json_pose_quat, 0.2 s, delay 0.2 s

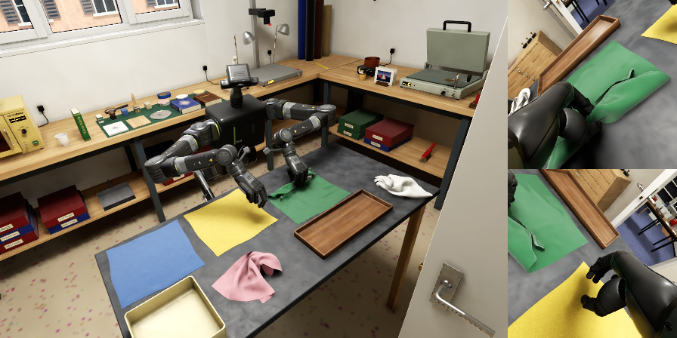R 542 -252 70, 0 0 -100, 94 35 -1, 30, tips 15 24 124, 24 69 125, 6 69 125, -10 40 66, -21 39 59. L 509 -12 16, 4 -1 -100, -100 8 -4, 0, tips 16 -34 124, 22 -49 125, 5 -46 125, -13 -48 122, -28 -49 110. Base. Camera 1325 -757 823, -71 46 -54, 58 81 -8
{"right": {"position": [0.542, -0.252, 0.070], "rotation": [0.001, -0.572, -0.820, 0.003], "gripper": 0.030, "thumb": [0.015, 0.024, 0.124], "index": [0.024, 0.069, 0.125], "middle": [0.006, 0.069, 0.125], "ring": [-0.010, 0.040, 0.066], "little": [-0.021, 0.039, 0.059]}, "left": {"position": [0.509, -0.012, 0.016], "rotation": [0.011, -0.677, 0.736, -0.014], "gripper": 0.000, "thumb": [0.016, -0.034, 0.124], "index": [0.022, -0.049, 0.125], "middle": [0.005, -0.046, 0.125], "ring": [-0.013, -0.048, 0.122], "little": [-0.028, -0.049, 0.110]}, "base": [0.000, 0.000, 0.000]}

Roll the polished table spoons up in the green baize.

{"right": {"gripper": 0.031}, "left": {"position": [0.508, -0.013, 0.019], "rotation": [0.009, -0.677, 0.736, -0.010], "thumb": [0.018, -0.060, 0.113], "index": [0.019, -0.032, 0.117], "middle": [0.005, -0.039, 0.121], "little": [-0.028, -0.049, 0.109]}}
